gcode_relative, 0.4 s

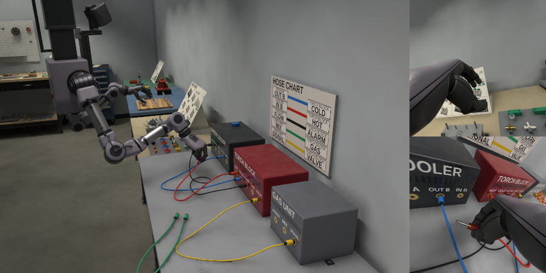R 496 -482 95, 12 13 -98, 55 -84 -4, 9, tips 14 35 124, 22 59 126, 5 59 125, -12 43 55, -28 40 51. L 492 260 259, 58 -35 -73, -80 -12 -58, 41, tips 15 -19 124, 23 -75 125, 5 -74 125, -13 -75 122, -34 -75 109. Base. Camera -182 -1861 726, 43 84 -32, 88 -47 -3

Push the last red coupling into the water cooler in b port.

T1 G91 G1 X6.4 Y-3.2 Z-0.7 A0.4 B0.6 C-15.9 S0.0
T1 M100 (thumb) -0.1 2.0 0.0
T1 M100 (index) 0.0 -1.0 0.2
T2 G91 G1 X0.0 Y0.0 Z0.0 A0.0 B0.0 C0.0 S40.9
